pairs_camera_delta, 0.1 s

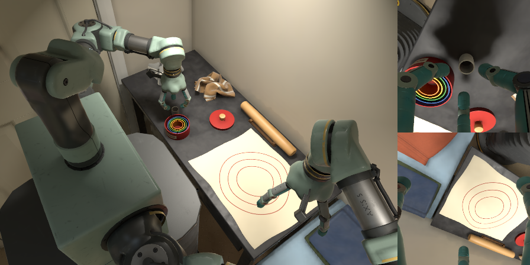R 227 161 686, -2 60 80, -55 -67 50, 142, tips 0 -82 147, 71 41 147, -71 41 147. L -92 -112 1113, -2 61 79, -17 -79 60, 45, tips 0 31 147, 26 -15 147, -26 -15 147. Base. Camera 1732, 2 -60 -80

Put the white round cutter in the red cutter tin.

R: position x=+0 y=+0 z=+0 thumb thumb_x=+0 thumb_y=+0 thumb_z=+0 middle middle_x=+0 middle_y=+0 middle_z=+0 | L: position x=-1 y=+2 z=+4 grip=-1 thumb thumb_x=+0 thumb_y=+0 thumb_z=+0 index index_x=+0 index_y=+0 index_z=+0 middle middle_x=+0 middle_y=+0 middle_z=+0 | base forward=+0 left=+0 turn_left=+0.0
